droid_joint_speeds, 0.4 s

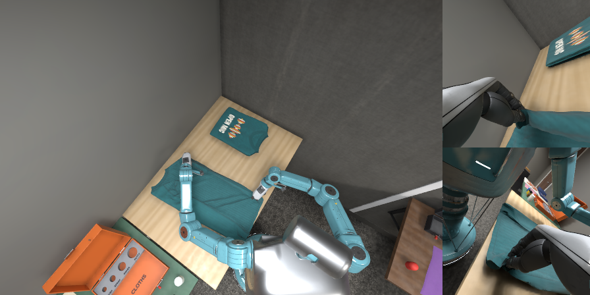R joints 79 2 -80 78 99 -75 -61, 394 106 61, 0 0 -100, -66 75 0, 0, tips 16 38 125, 22 52 126, 4 49 126. L joints 33 51 0 86 40 -59 11, 605 531 106, 25 6 -97, -94 -22 -26, 0, tips 14 -37 125, 21 -48 125, 4 -48 125. Torso joints 238. Base. Camera 105 294 1385, 42 3 -91, 3 -100 -2

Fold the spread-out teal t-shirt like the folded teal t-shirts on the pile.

[-0.01, -0.03, -0.02, 0.08, -0.04, 0.03, 0.09, 1.00, 0.000, 0.000, 0.000, 0.000, 0.000, 0.000, 0.000, 0.000, 0.000, -0.31, 0.12, 0.22, 0.20, 0.07, -0.05, 0.09, 1.00, 0.000, 0.000, 0.000, 0.000, 0.000, 0.000, 0.000, 0.000, 0.000, 0.000, 0.000, 0.000, 0.000]
